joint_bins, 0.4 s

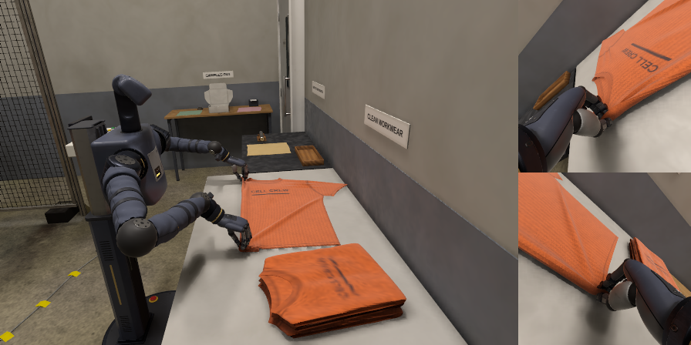R joints 64 68 -90 138 -159 71 -97, 442 -222 848, 13 0 -99, 99 1 13, 0, tips 16 37 125, 22 51 126, 5 51 126, -13 49 122, -28 50 110. L joints -32 69 20 126 43 -51 36, 441 397 848, 14 0 -99, -99 0 -14, 1, tips 16 -42 124, 21 -59 125, 4 -57 127, -12 -52 122, -27 -54 110. Torso joints 644. Base. Camera 490 -1223 1499, 3 93 -36, 100 -5 -5

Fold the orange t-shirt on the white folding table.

130 127 129 127 137 129 125 166 127 89 133 129 160 130 128 154 129 128 151 127 128 150 127 130 133 126 127 132 124 130 112 127 160 134 128 108 131 128 110 130 128 115 128 129 114 127 128 128 128 128
